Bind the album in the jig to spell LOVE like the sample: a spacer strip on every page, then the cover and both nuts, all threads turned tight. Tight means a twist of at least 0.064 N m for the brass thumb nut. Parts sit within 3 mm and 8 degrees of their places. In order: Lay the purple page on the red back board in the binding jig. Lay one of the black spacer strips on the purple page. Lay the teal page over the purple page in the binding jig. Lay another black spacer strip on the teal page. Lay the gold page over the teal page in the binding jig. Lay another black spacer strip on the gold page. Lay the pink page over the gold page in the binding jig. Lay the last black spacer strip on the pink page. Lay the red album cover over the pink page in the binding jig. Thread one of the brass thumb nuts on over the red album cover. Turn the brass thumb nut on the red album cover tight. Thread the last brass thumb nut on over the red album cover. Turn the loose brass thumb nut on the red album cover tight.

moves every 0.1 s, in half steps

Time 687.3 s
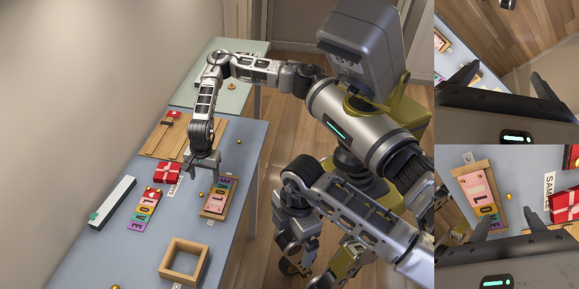C543 R476723446500600500405500532070e496654514 L530675354500600500539500408110e584632307

R457488598
R457494598
R456500599e538496549
R456506599e536496542
R457510598e532500534
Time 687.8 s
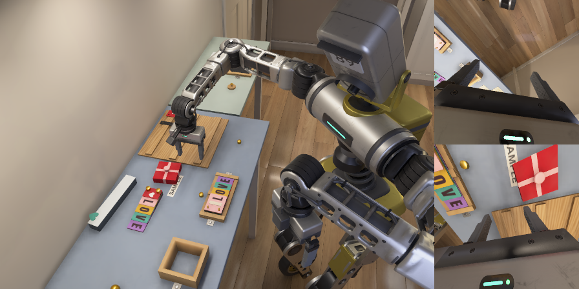C543 R464722474501600500405501531070e507654529 L530675354500600500539500408110e584632307

R457510598e528504526
R457510598502498501500e522502521
R457512598
R455512596
R455510596
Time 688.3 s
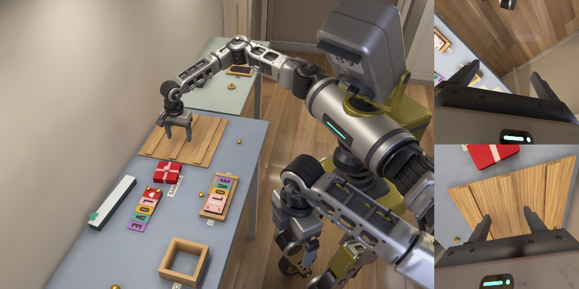C543 R451725501501600500405501530070e513655534 L530675354500600500539500408110e584632307

R457510598
R457510598
R456512595500498500500
R460516590
R465518576
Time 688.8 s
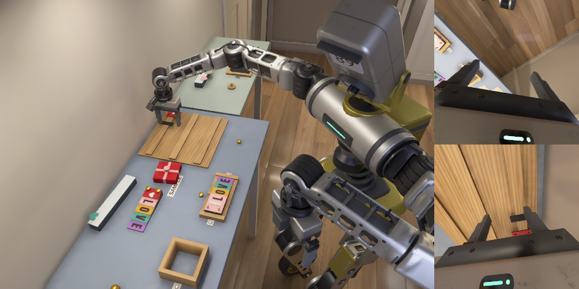C543 R439729527501600500404501529070e509657531 L530675354500600500539500408110e584632307

R475516556
R484510535
hold
hold
R500500500
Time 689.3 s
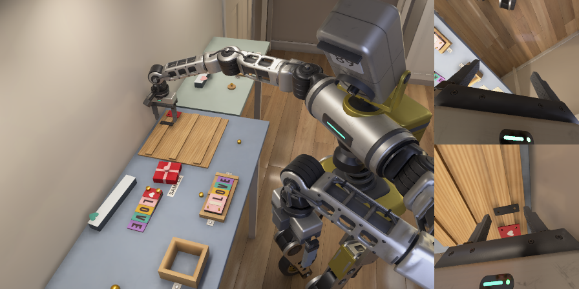C543 R436731536501600500404501529070e505660526 L530675354500600500539500408110e584632307

hold
R500506500e503508502
R500518500500502500500
R502522501
R500518500
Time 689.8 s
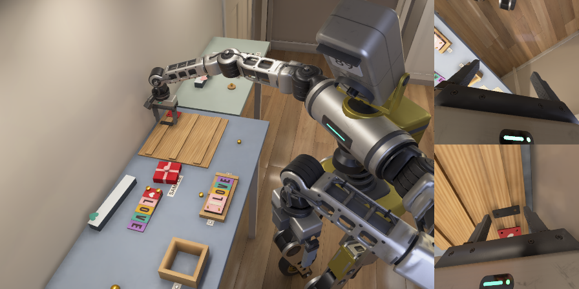C543 R436735536501600500405501530070e505662525 L530675354500600500539500408110e584633307

R500512500
hold
R500502500
hold
hold
R500500500502500501484
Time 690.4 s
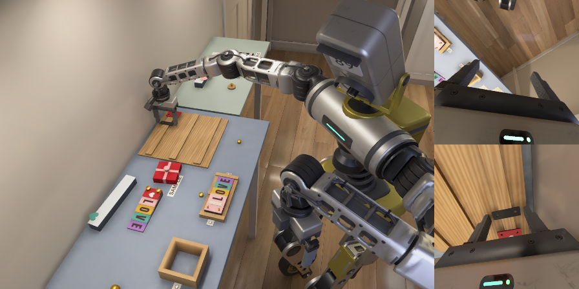C543 R436736536501600500405501530065e504662525 L530675354500600500539500408110e584633307

hold
hold
hold
R500492500500500500495
R500476500
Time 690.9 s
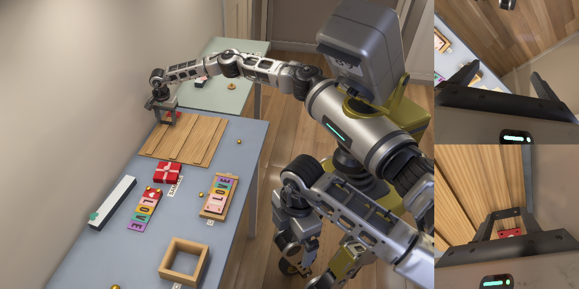C543 R436734536500600501405500530058e505662526 L530675354500600500539500408110e584633307

R506466485
R521468448
R533474420
R540480407498502499500
R540486403
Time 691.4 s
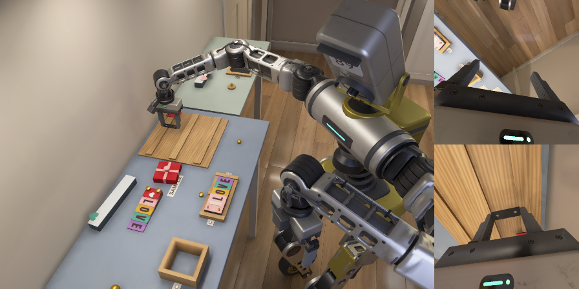C543 R443727518500600501405500531058e511657533 L530675354500600500539500408110e584633307

R540490400
R541490401
R541490401
R540490400
R540490400
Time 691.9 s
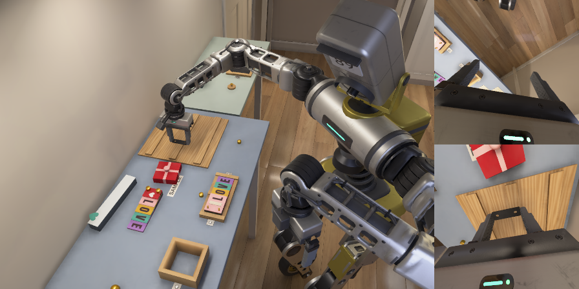C543 R455724490500600501405500531058e512657534 L530675354500600500539500408110e584633307

R541490401e477494480
R541490401e471488476
R541490401e470492467
R541492401
R539498402
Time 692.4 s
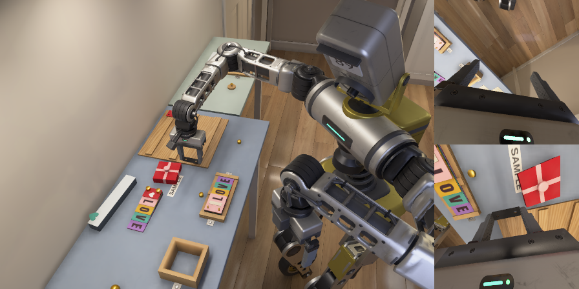C543 R466722466500600501405500531058e504655525 L530675354500600500539500408110e584633307

R539504402
R540510403
R540514403
R540514403
R541514401e466504422
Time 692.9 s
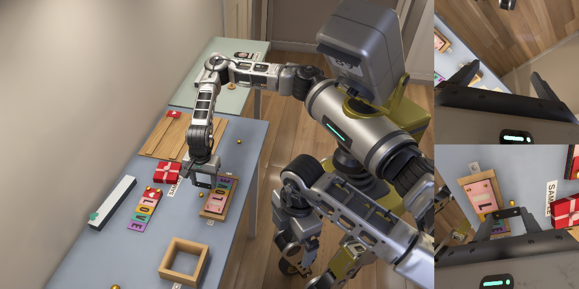C543 R479725436501600501405500531058e493658507 L530675354500600500539500408110e584633307

R537514408
R530512423
R522512447
R510514477
R502514497
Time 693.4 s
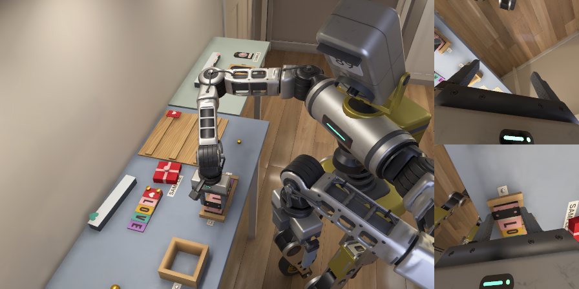C543 R485728421501600500405500531058e488660492 L530675354500600500539500408110e584633307

hold
hold
R500500500
hold
R498504499
R498510499
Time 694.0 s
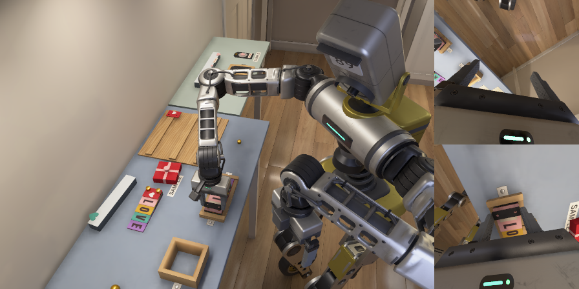C543 R485730421501600500405500531058e489660492 L530675354500600500539500408110e584633307

R500514500
R500512500
R500510500
R500506500
R500504500
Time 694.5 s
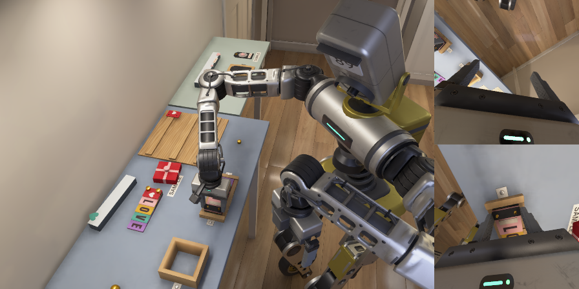C543 R484732421500600500405500531058e489662491 L530675354500600500539500408110e584633307

hold
hold
hold
R501498498500500500512
hold
R500500500
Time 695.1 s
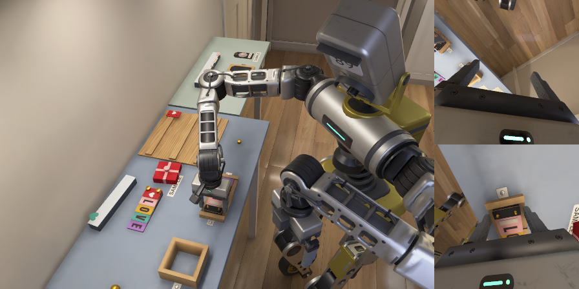C543 R485732421501600500405500531070e489662491 L530675354500600500539500408110e584633307

hold
R500492500
R500470500
R495462516
R483474552
R474484581
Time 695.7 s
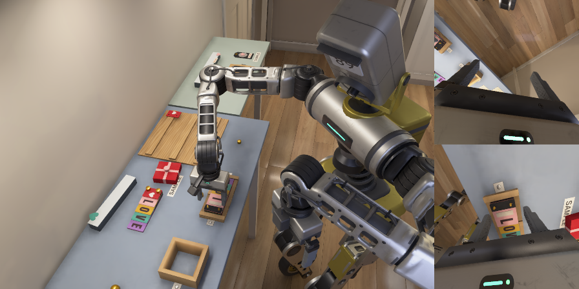C543 R483726426500600500405500531070e490659497 L530675354500600500539500408110e584633307

R471488596
R470486597
R471486596
R470488597e542488571
R470490597502498501500e544488565
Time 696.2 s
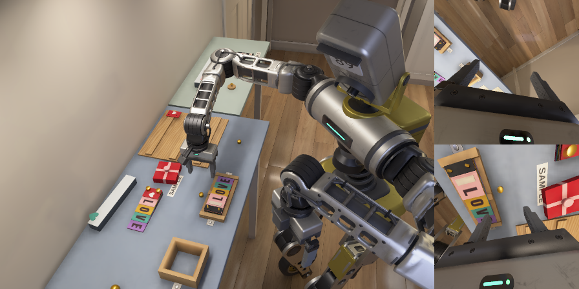C543 R474723453500600500405500531070e500656519 L530675354500600500539500408110e584633307

R470494597e546494559
R470500597
R470506597500500500500
R470508597
R470508597
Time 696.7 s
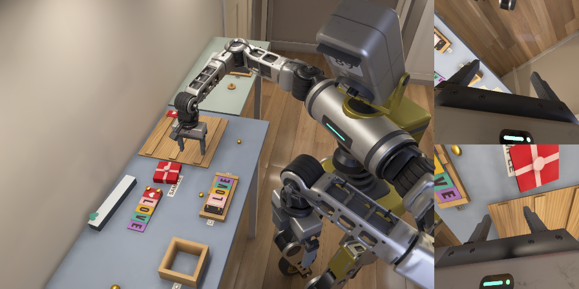C543 R466723480500600500405500530070e512656534 L530675354500600500539500408110e584633307

R470508597
R470508597
R470508597
R470508597
R470508597
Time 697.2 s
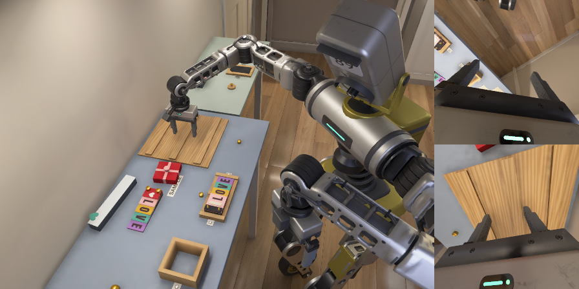C543 R457725507500600500405500530070e520656540 L530675354500600500539500408110e584633307

R470508597
R470508597
R470508597
R470508597
R469510594502498501500
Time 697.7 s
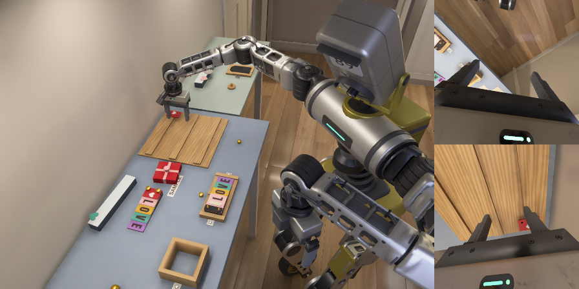C543 R448727534500600500405500530070e518657539 L530675354500600500539500408110e584633307

R471516588e464502475
R475518576
R481512558
R491510536
R495504514
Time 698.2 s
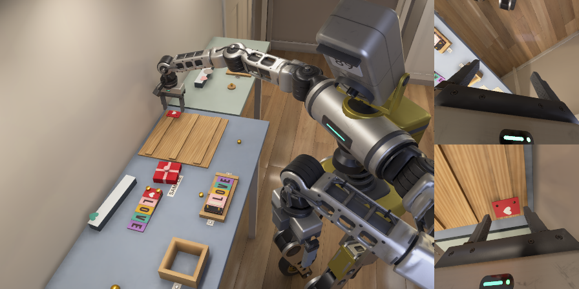C543 R442731552500600500404500529070e509660531 L530675354500600500539500408110e584633307

R498502503
hold
hold
R502512501500502500500
R502522501
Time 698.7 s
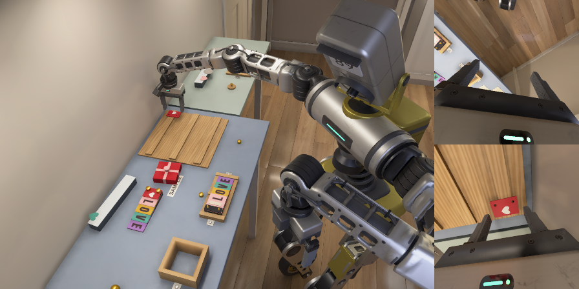C543 R442732553500600500405500530070e509661530 L530675354500600500539500408110e584633307

R502522501500502500500
R500514500
R500508500
hold
hold
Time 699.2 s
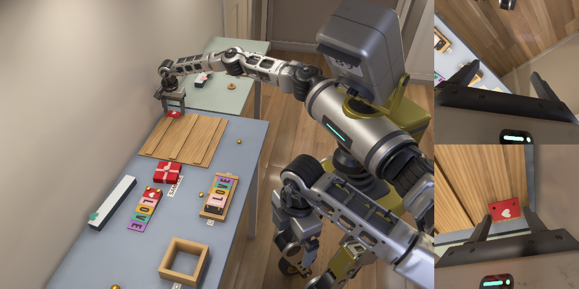C543 R442736553500600500405500531070e508662529 L530675354500600500539500408110e584633307

hold
R500500500500500500484
hold
hold
hold
R501490498500500500496
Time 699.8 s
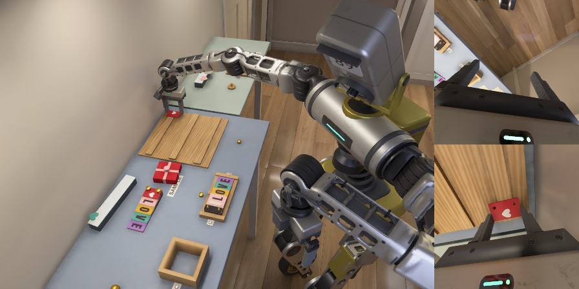C543 R442736553500600500405500531057e508662529 L530675354500600500539500408110e584633307

R501474498
R505466484
R515470454
R524476428
R530484413
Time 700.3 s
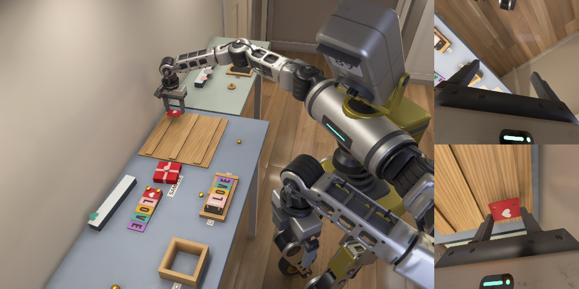C543 R445728544499600501405499531057e516657537 L530675354500600500539500408110e584633307

R531488401498500499500
R533492400
R533492400
R534492398
R534492398
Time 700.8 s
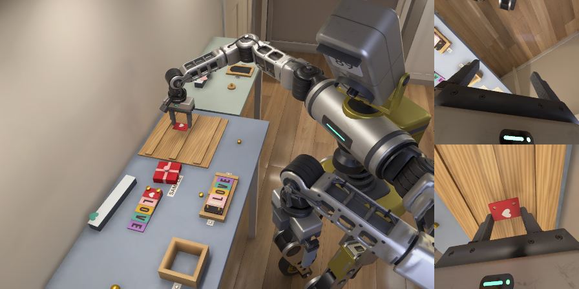C543 R455726516499600501405499531057e521656541 L530675354500600500539500408110e584633307

R533494400
R533494400
R533496400
R533496400e468496479
R533498400e462492474
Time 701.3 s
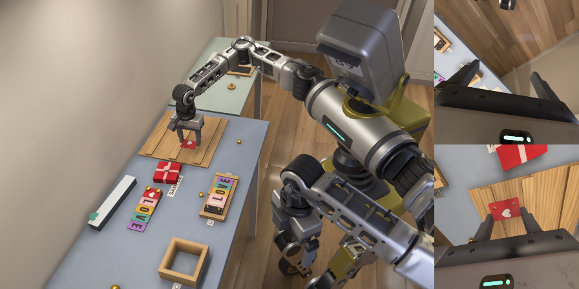C543 R464724488500600501405500531057e516656537 L530675354500600500539500408110e584633307

R531498401
R531500401
R533502400
R534502401
R533502400
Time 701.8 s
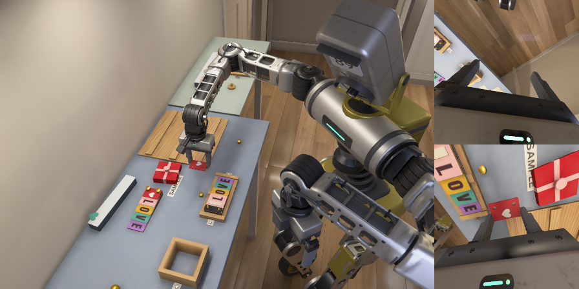C543 R474724461500600501405500531057e504656525 L530675354500600500539500408110e584633307

R533504400e450500430
R534508401e454500425
R531508401e457504418
R531508406
R526508419
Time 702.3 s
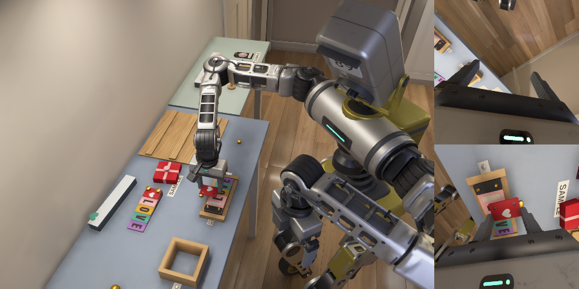C543 R483726433500600501405500531057e492657503 L530675354500600500539500408110e584633308

R520508440
R510514470
R502516491
R499510502
hold
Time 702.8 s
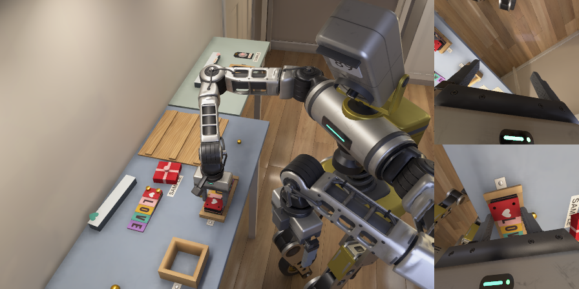C543 R486729425500600500405500531057e489660496 L530675354500600500539500408110e584633308

hold
R502508501500502500500
R502514501
R500512500
R500510500
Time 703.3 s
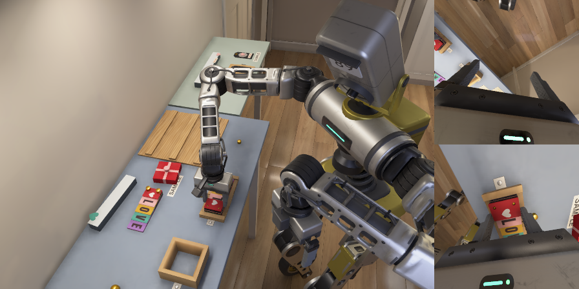C543 R486731425500600500405500532057e489661496 L530675354500600500539500408110e584633308

R500508500
R500504500
hold
hold
R500500500500500500513
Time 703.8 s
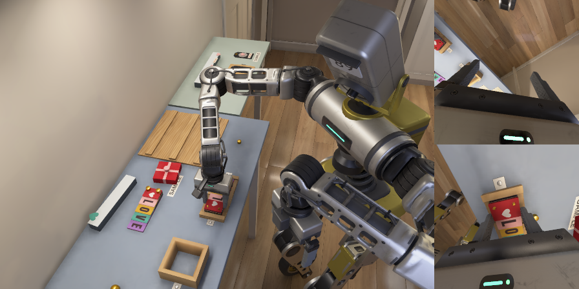C543 R486732425500600500405500532057e489661496 L530675354500600500539500408110e584633308

hold
hold
hold
R500496500
R500478500
R499464502500494500500
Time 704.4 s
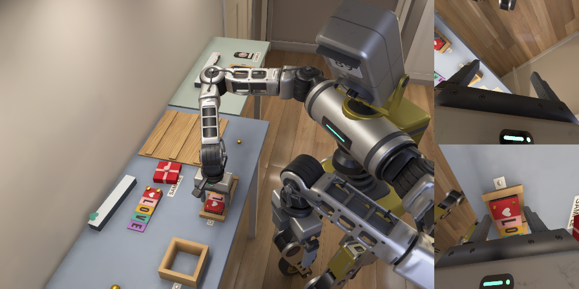C543 R486730425500600500405500532070e489660496 L530675354500600500539500408110e584633308

R492474511500466500500
R482490521500438500500
R477502528500422500500
R476506529500418500500e508494523
R476508529500418500500e508492523
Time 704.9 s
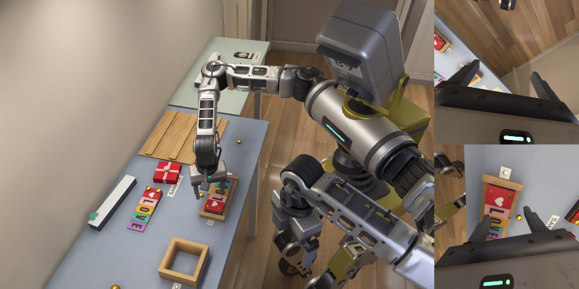C543 R481727431500600500403500476070e491658501 L530675354500600500539500408110e584633307

R476510529500416500500
R477512528500416500500
R477512528500418500500
R480512523502424501500
R484510518502434501500
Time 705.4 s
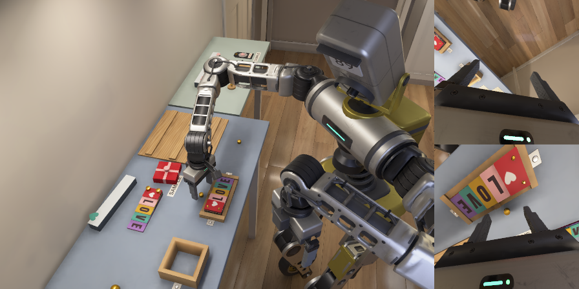C543 R475731438500600500447500415070e493658506 L530675354500600500539500408110e584633307

R493510510500460500500
R498510503
hold
R500502500
hold
hold
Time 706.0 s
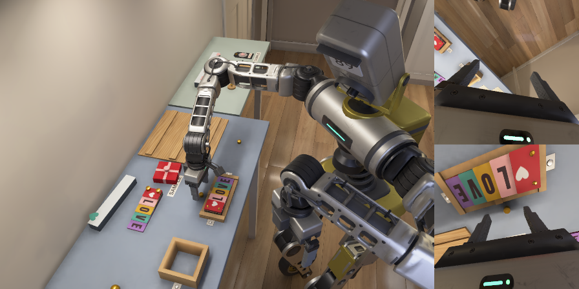C543 R474732440500600500463500407070e493659507 L530675354500600500539500408110e584633307

R500504500500500500460
R498510499500500500460
R498520499500500500460
R500528500
R501524498
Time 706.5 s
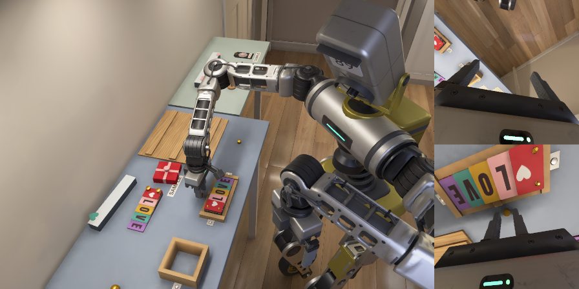C543 R474737440500600500463500407026e493661506 L530675354500600500539500408110e584633307

R501516498
hold
hold
hold
R500500500500500500486
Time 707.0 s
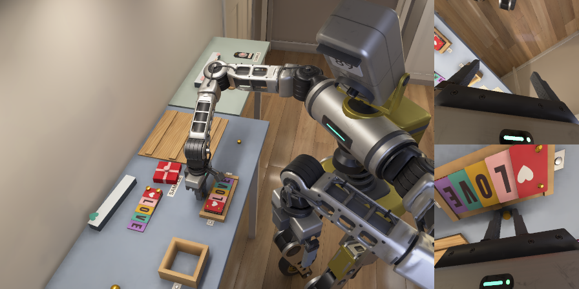C543 R474739439500600500463500407026e493662506 L530675354500600500539500408110e584633307

hold
hold
hold
R500484500
R500458500500500500495e499474502
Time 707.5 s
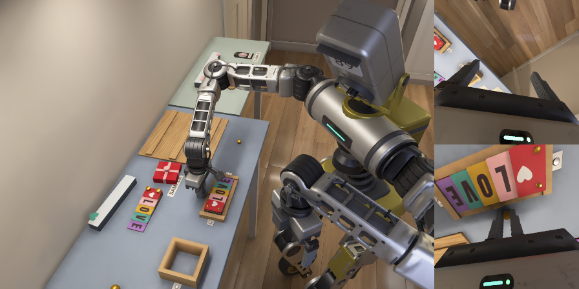C543 R474736439500600500463500407015e493661506 L530675354500600500539500408110e584633307

R503446492500480500500e499470502
R514454478501446498500
R521470466501422498500
R525484456500412500500
R529490452500410500500
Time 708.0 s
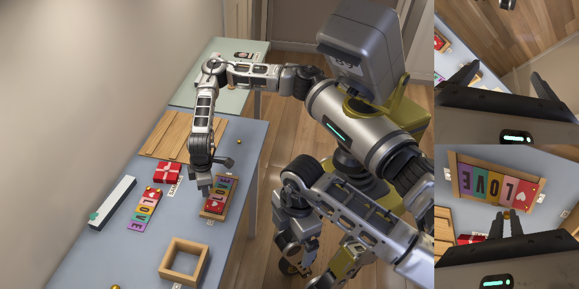C543 R479727431500600500524500403015e491656502 L530675354500600500539500408110e584633307

R527492450500410500500
R527494450500410500500e486490455
R528496449500410500500
R528498453500414500500
R523500462498422499500
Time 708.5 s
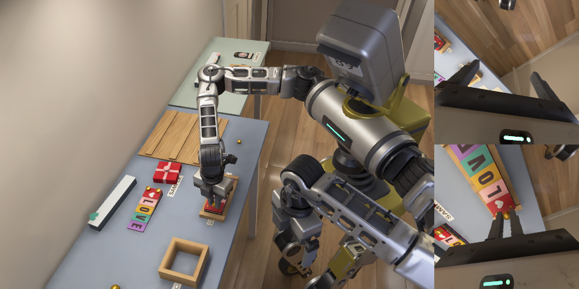C543 R487726418500600500589500454015e488655489 L530675354500600500539500408110e584633307

R515504476498444499500
R506510489500474500500
R500512497
R500506500
hold
hold
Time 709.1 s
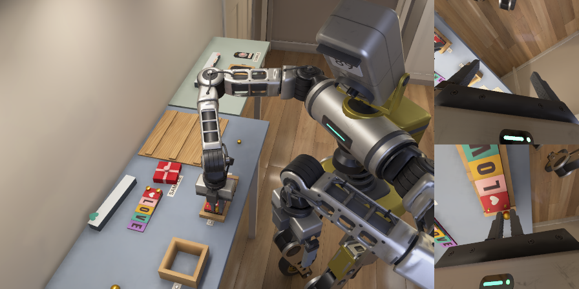C543 R488727416500600500596500471015e488656486 L530675354500600500539500408110e584633307

hold
R503502512
R508504523
R507506518
R502508504
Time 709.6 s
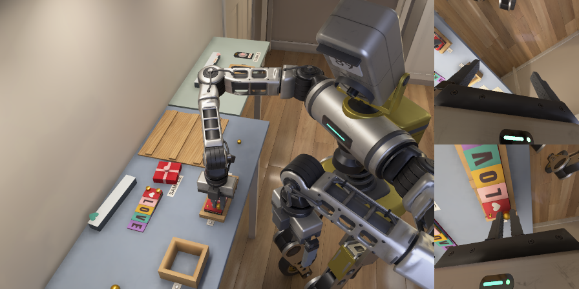C543 R489728419500600500596500470015e488657489 L530675354500600500539500408110e584633307

R500510500
R500508500
R500504500
hold
hold
R500500500500550500500
